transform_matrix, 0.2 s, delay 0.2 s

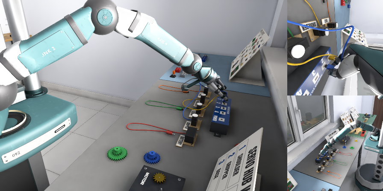R 533 628 79, 70 10 -70, -14 99 0, 3, tips 14 34 125, 16 58 126, 7 45 64. Base. Camera 636 -205 452, -46 77 -44, 86 52 1
matrix: -0.698 -0.136 0.703 0.533 -0.095 0.991 0.097 0.628 -0.709 0.000 -0.705 0.079; gripper: 0.003; thumb: 0.014 0.034 0.125; index: 0.016 0.058 0.126; middle: 0.007 0.045 0.064
base: 0.000 0.000 0.000

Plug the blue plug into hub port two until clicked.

matrix: -0.698 -0.134 0.704 0.533 -0.095 0.991 0.095 0.628 -0.710 0.000 -0.704 0.079; gripper: 0.000; thumb: 0.015 0.042 0.123; index: 0.017 0.049 0.123; middle: 0.007 0.044 0.065
